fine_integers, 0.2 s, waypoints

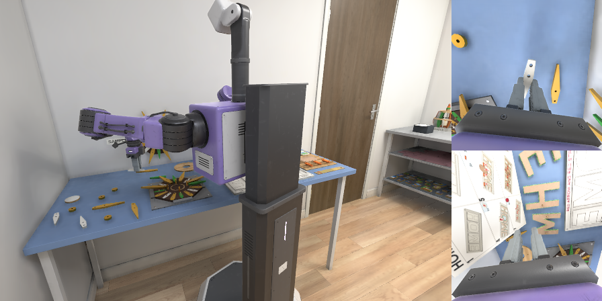R 400 -210 197, 0 0 -100, -97 26 0, 21. L 574 247 52, 0 0 -100, 78 -63 0, 15. Base. Camera -526 516 455, 76 -58 -29, -62 -79 -2
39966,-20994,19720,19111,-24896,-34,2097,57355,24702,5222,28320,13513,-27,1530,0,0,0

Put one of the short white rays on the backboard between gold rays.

39921,-21006,19708,19101,-24889,-41,2097,55210,22885,6745,27188,15663,-23,0,1,0,0
